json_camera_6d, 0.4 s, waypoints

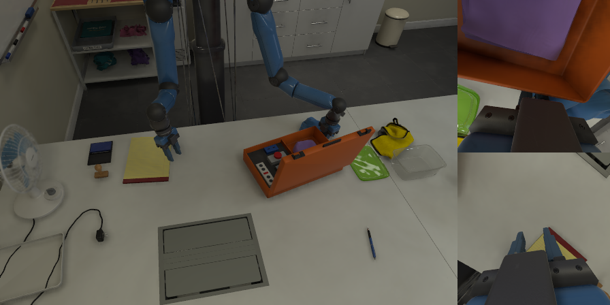R -239 11 1390, 22 76 61, -58 61 -55, 39. L 490 -68 1643, -9 67 73, -49 -67 56, 10. Base. Camera 1182, 0 -67 -74
{"right": {"position": [-0.239, 0.011, 1.390], "rotation": [0.785, 0.235, -0.573, -0.580, 0.606, -0.545], "gripper": 0.039}, "left": {"position": [0.490, -0.068, 1.643], "rotation": [-0.867, 0.309, -0.390, -0.489, -0.672, 0.556], "gripper": 0.010}, "base": [0.000, 0.000, 0.000]}

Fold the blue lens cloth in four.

{"right": {"position": [-0.238, 0.011, 1.390], "rotation": [0.785, 0.236, -0.573, -0.580, 0.606, -0.545], "gripper": 0.039}, "left": {"position": [0.489, -0.067, 1.646], "rotation": [-0.867, 0.304, -0.396, -0.489, -0.675, 0.552], "gripper": 0.007}, "base": [0.000, 0.000, 0.000]}
